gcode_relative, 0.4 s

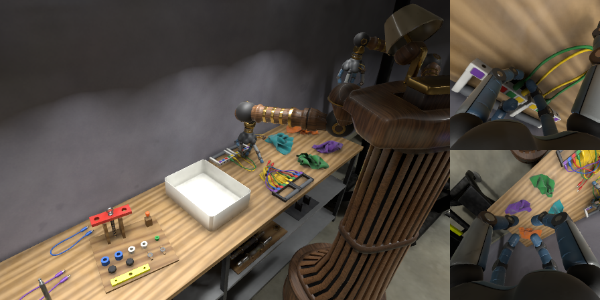R 569 -154 525, 0 0 -100, 81 58 0, 44, tips 0 -32 178, 31 0 179, 0 31 178, -32 0 179. L 708 416 23, -2 5 -100, -88 -47 0, 163, tips 0 148 155, 17 0 179, 0 -34 132, -16 0 179. Base. Camera -901 1089 1170, 80 -26 -54, -28 -96 5

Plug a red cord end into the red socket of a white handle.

T1 G91 G1 X-0.4 Y0.0 Z0.2 A0.0 B0.0 C0.0 S43.6
T2 G91 G1 X-10.1 Y-5.8 Z37.6 A0.0 B0.0 C0.0 S162.9
